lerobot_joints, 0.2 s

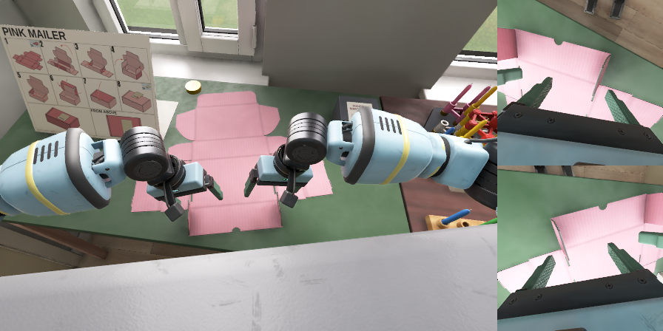R joints 80 36 -82 110 67 -75 72, 414 -84 70, 0 25 -97, 0 97 25, 99. L joints 82 37 -85 111 67 -72 72, 413 90 70, 1 -26 -97, 1 97 -26, 100. Torso joints 445. Base. Head -6 58. Camera 160 -7 604, 53 -6 -85, -10 -99 0
{"right_j1.pos": 79.9, "right_j2.pos": 35.5, "right_j3.pos": -81.5, "right_j4.pos": 109.8, "right_j5.pos": 66.5, "right_j6.pos": -74.6, "right_j7.pos": 72.2, "right_grip.pos": 90, "left_j1.pos": 82.2, "left_j2.pos": 37.1, "left_j3.pos": -84.5, "left_j4.pos": 111.0, "left_j5.pos": 66.9, "left_j6.pos": -72.1, "left_j7.pos": 72.5, "left_grip.pos": 91, "t1.pos": 445.4, "forward.pos": 0.0, "left.pos": 0.0, "turn_left.pos": 0.0, "pan.pos": -5.9, "tilt.pos": 57.7}

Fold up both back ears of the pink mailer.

{"right_j1.pos": 85.0, "right_j2.pos": 32.3, "right_j3.pos": -83.4, "right_j4.pos": 98.0, "right_j5.pos": 69.5, "right_j6.pos": -78.1, "right_j7.pos": 65.1, "right_grip.pos": 93, "left_j1.pos": 87.0, "left_j2.pos": 33.6, "left_j3.pos": -86.1, "left_j4.pos": 99.1, "left_j5.pos": 70.6, "left_j6.pos": -76.1, "left_j7.pos": 65.2, "left_grip.pos": 94, "t1.pos": 445.6, "forward.pos": 0.0, "left.pos": 0.0, "turn_left.pos": 0.0, "pan.pos": -5.9, "tilt.pos": 57.7}
